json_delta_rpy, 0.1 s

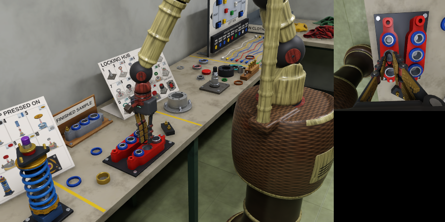R 331 437 91, 0 1 -100, 97 25 0, 18. Base. Camera -576 1043 799, 69 -54 -48, -64 -77 -5

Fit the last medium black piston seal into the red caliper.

{"arm": {"position": {"x": 0.6, "y": 0.0, "z": -3.9}, "grip": 0.11}}
